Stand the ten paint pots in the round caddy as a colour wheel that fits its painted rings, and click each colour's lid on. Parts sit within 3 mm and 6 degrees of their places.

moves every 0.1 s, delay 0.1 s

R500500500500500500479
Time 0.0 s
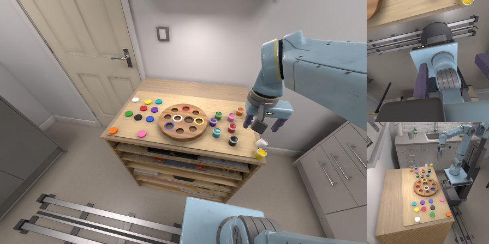C547 R549580318500600500598500483072e549519236

R504503502500500501500
R509509505500500502500
R517517510501500504500
R526525514501500506500
R532531517501500507500
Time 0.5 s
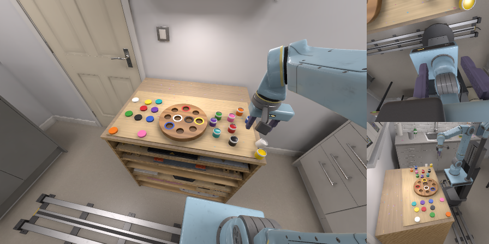C547 R558588323493600501598507483051e550518242

R534534519502501507500
R535535518502501507500
R536535519502500507500
R535535519502500507500
R534534519502501507500
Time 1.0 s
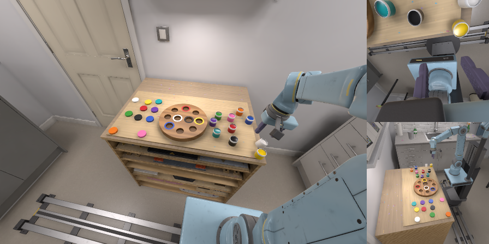C547 R577607333479598503596521483051e556519263

R535535519502501508500
R535536519502500508500
R532534517502500507500
R527530514501500505500
R519523510501500504500
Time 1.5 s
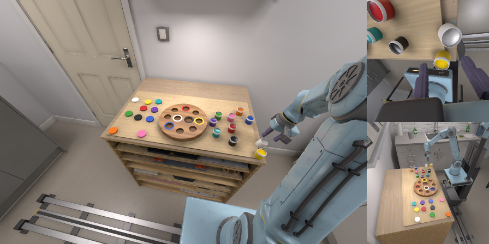C547 R594625342467594505593534483051e569527286

R510516506501501503500
R505508503
hold
R500500500
hold
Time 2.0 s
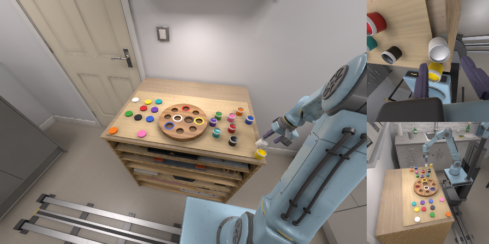C547 R595628343465593507592536483051e573529291

hold
R498505501
R495513502500499499500
R493520503
R492522502499500499500
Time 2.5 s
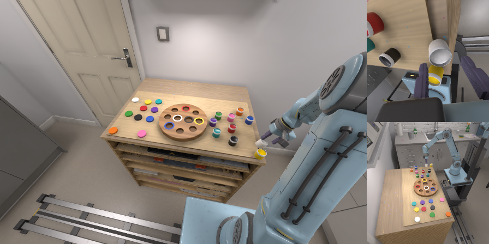C547 R593635344466594506592535483051e573531293

R494517501
R496510501
R499505500
hold
hold
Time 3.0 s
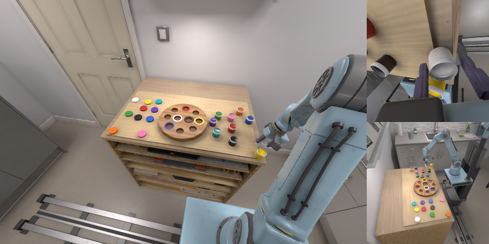C547 R592639344466594506592534483051e574532296

R500499500500500500460
R500500500500500500460
R500500500500500500460
R500500500500500500460
R499500500500500500490
R500500500500500500490
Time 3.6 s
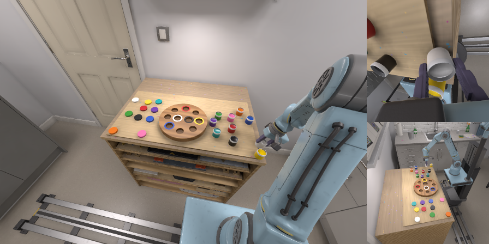C547 R592639344466594506592534483038e574532296

R500498500500500500490
R500490500
R497480501
R488472505500500498500
R476469510500500497500
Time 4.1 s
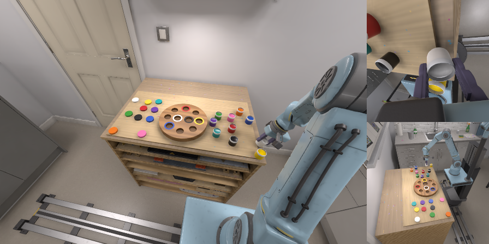C547 R591633344467594506592534483038e570529292

R463474515499500496500
R455481518499500496500
R450488520499500496500
R449491520499500495500
R449494521499499495500
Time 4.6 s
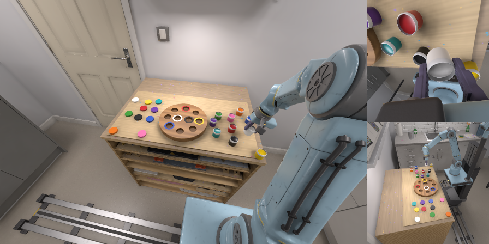C547 R568621353474597504595526482038e557526288

R449496521500499496500
R449498520499500496500
R448499520499500496500
R448501521499500496500
R449502521500500495500
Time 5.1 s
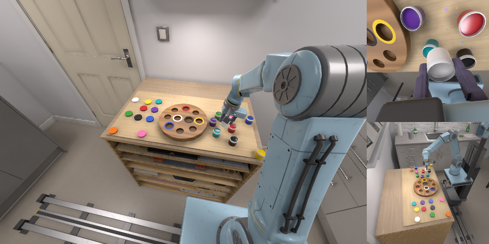C547 R537620365483599502597517482038e546528294

R449502520500500495500
R449502520499500496500
R449504521499500496500
R449505520499500495500
R449506520500500495500
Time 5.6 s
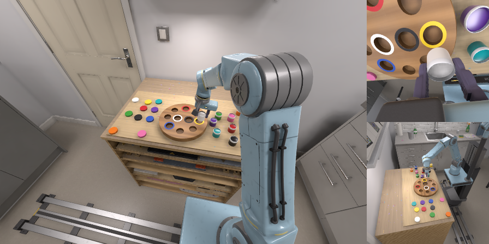C547 R512622375492600501598509482038e531536304

R451507520500500496500e466523519
R455508518499500497500
R462508514500500497500
R476507510500500498500
R486505505500500499500
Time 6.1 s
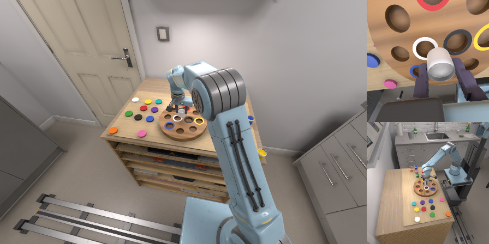C547 R488626384499600500598501482038e517547312

R494503502
hold
R500500500
hold
R500502500
R500509500
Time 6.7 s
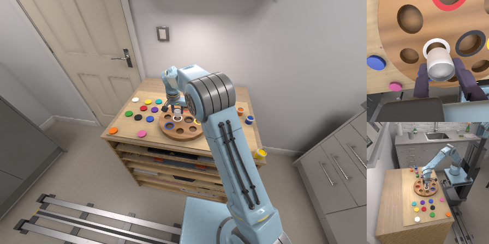C547 R486627385499600500598501482038e515549313

R499516499
R499515499500500499500
R500511499
R500509500
R500509500
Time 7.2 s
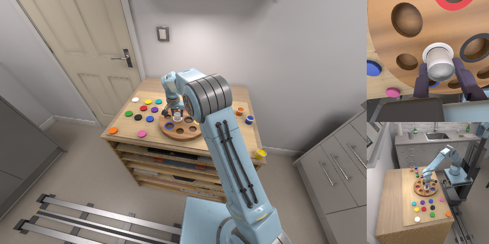C547 R486633384500600500598500482038e514551315

R500507500
R500505500
hold
R500501500
hold
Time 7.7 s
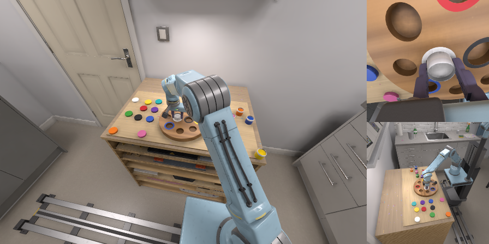C547 R486636384500600500598500482038e514551315

hold
R500501500500500500513
hold
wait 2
R500498500
R499490500
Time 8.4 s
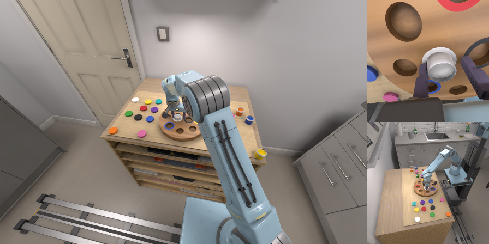C547 R486636384500600500598500482051e514551315

R500482500
R503476498
R509476495
R523480488
R536487481
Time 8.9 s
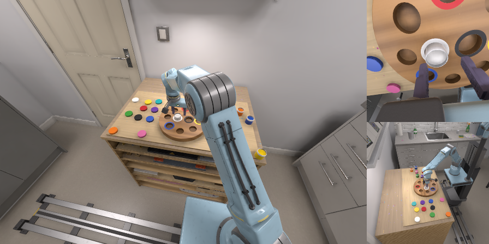C547 R490625382500600500598500482051e518545310

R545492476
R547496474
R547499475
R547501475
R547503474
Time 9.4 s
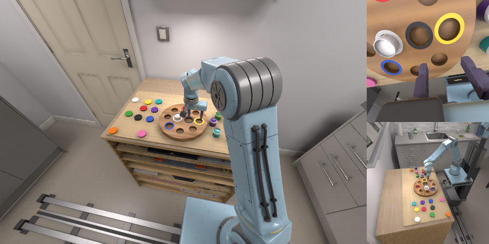C547 R513623370500600500598500482051e531533299

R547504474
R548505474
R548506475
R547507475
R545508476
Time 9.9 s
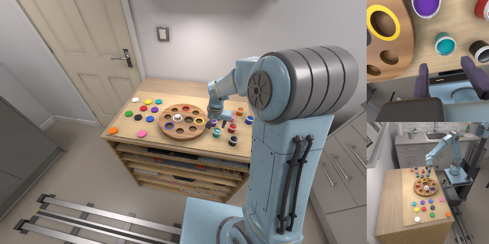C547 R539626356500600500598500482051e543526289

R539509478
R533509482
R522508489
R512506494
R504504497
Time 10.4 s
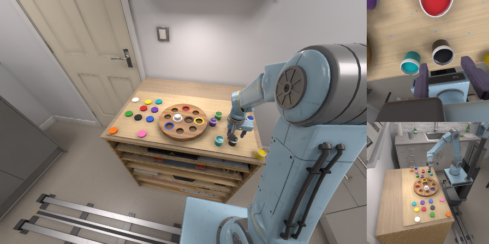C547 R557631347500600500598500482051e548525287

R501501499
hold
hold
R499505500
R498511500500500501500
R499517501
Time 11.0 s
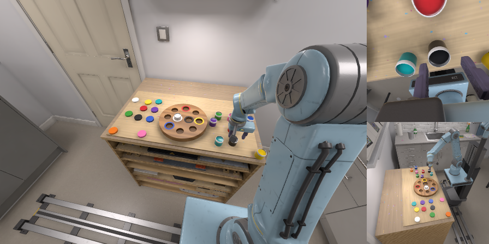C547 R556633347500600500598500482051e548526288

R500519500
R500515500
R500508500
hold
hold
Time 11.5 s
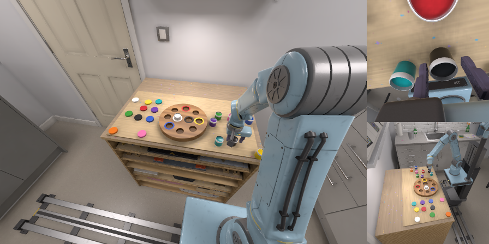C547 R556640347500600500598500482051e548528293

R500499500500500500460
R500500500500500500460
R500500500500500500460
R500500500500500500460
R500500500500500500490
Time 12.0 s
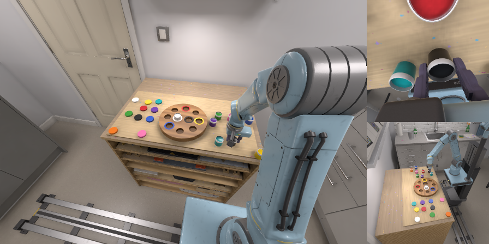C547 R556640347500600500598500482039e548528293

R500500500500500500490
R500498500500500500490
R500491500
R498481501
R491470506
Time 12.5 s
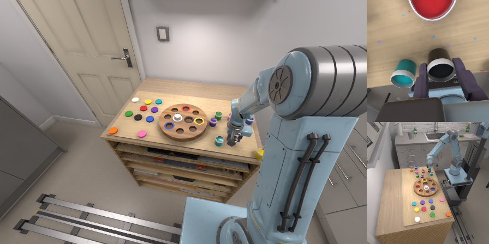C547 R556634348500600500598500482038e548526290

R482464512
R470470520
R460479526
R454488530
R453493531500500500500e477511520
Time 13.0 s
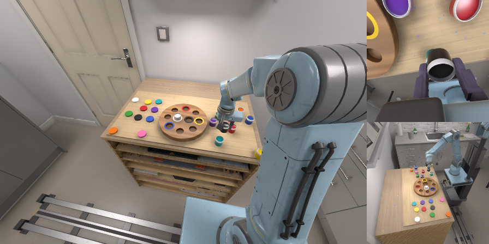C547 R536621360500600500598500482038e542526289

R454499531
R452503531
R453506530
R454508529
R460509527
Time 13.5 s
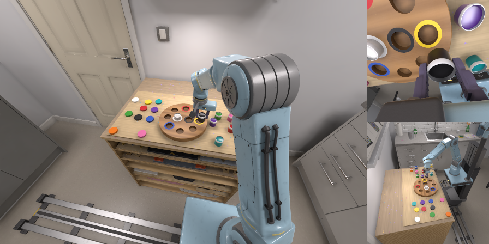C547 R511624376500600500598500482038e529536303

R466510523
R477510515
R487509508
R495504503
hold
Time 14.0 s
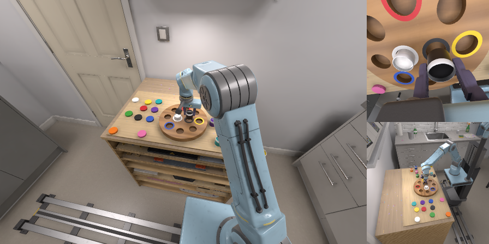C547 R502628382500600500598500482038e523543310

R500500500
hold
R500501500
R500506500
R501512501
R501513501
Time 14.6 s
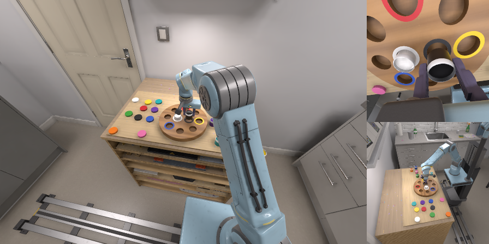C547 R502629382500600500598500482038e523544311

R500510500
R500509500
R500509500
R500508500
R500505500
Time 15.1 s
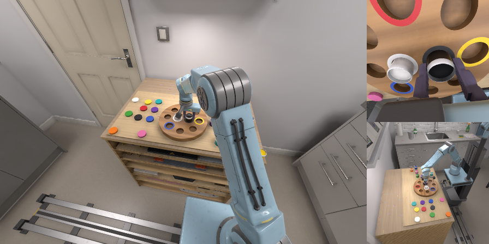C547 R502635382500600500598500482038e522545313

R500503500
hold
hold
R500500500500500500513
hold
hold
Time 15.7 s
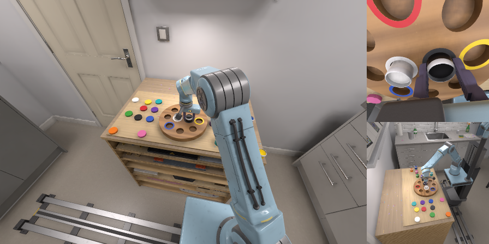C547 R502636382500600500598500482047e522546313

hold
R500495500
R499486500
R500478499
R504474499
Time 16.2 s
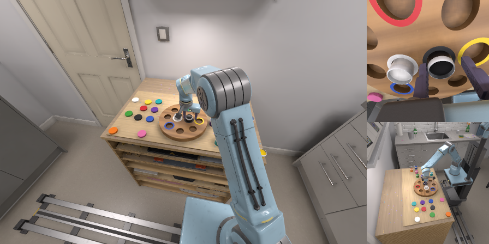C547 R502631382500600500598500482052e523544311

R516478497
R532487492
R545495488
R552500487
R554502486
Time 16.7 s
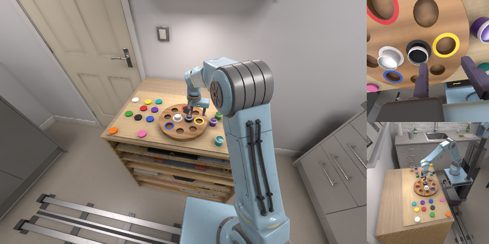C547 R517624378500600500598501482052e533537306

R555504486
R555505486
R555506486
R551507487
R545509488
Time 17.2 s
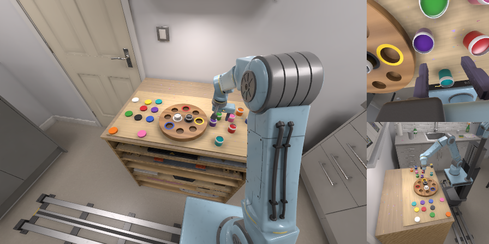C547 R547627371499600500598501482052e545532302

R534509491
R521507495
R511505497
R504503499
hold
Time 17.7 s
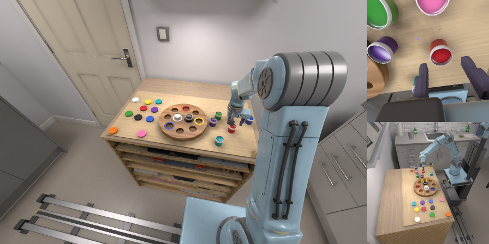C547 R560631368499600500598501482052e550532302

hold
hold
R500505500
R500512501
R500517501
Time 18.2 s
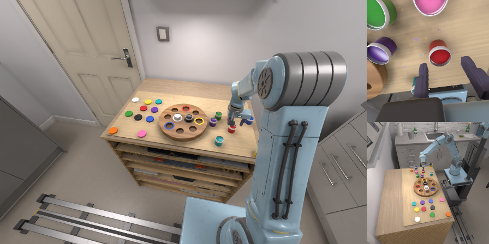C547 R560632368500600500598500482052e550533303

R500519500
R500514499
R500508500
R500503500500500499500
hold
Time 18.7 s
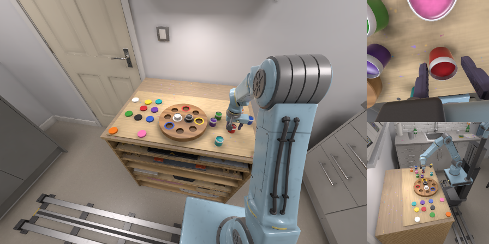C547 R560640368500600500598500482052e550535306

hold
R500500500500500500460
R500500500500500500460
R500500500500500500460
R500500500500500500460
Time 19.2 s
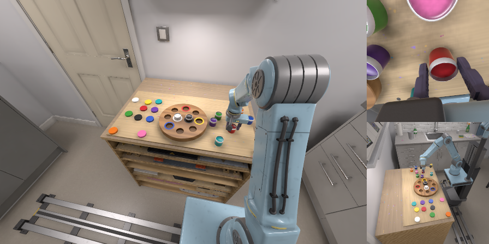C547 R560640368500600500598500482040e549535306

hold
hold
R500498500
R499491501
R497483502
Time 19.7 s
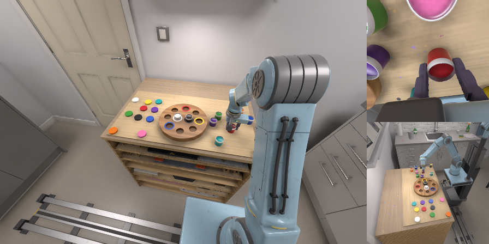C547 R560638368500600500598500482038e549535306

R489473507
R479467513
R468470520
R461478524
R456485528
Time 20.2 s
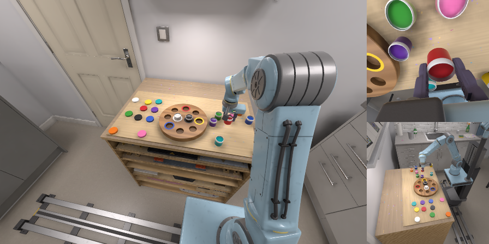C547 R547624376501600500598499482038e544534304

R455490528e478513516
R455495528e477516519
R455497528e478519520
R455500528
R455502528
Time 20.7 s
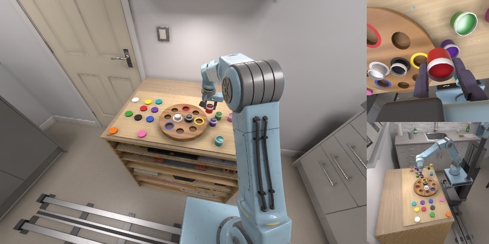C547 R525620389501600500598499482038e532543314

R455505529
R456508528
R461511524
R469512519
R480511512
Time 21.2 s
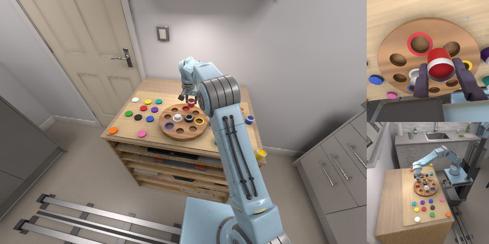C547 R502624403501600499598499482038e521560327

R490510506
R497505502
R499502501
hold
hold
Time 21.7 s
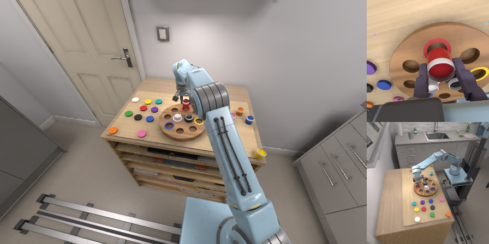C547 R498628406500600500598500482038e520563328

R501506500
R501512500
R501513500
R500510500
R500510500
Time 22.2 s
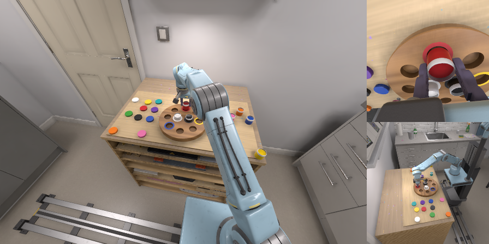C547 R498632406500600500598500482038e520564329

R500510500
R500508499
R500505500
hold
hold
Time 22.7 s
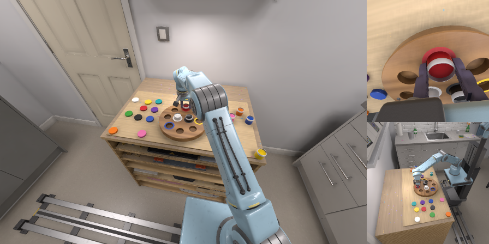C547 R498636406500600500598500482038e519565330

hold
R500500500500500500513
hold
hold
hold
R500495500
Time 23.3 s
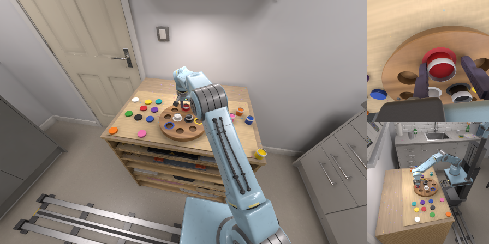C547 R498636406500600500598500482052e519565330

R499487500
R500478500
R503474500
R515478499
R532487498
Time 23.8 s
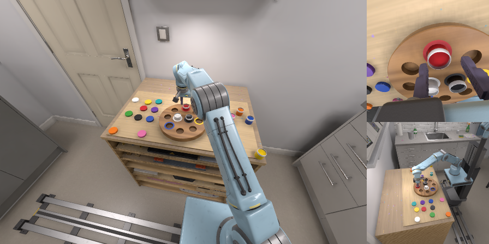C547 R501626406500600500598500482052e521562328

R546495497
R552499497
R555500497
R556501497
R556502496
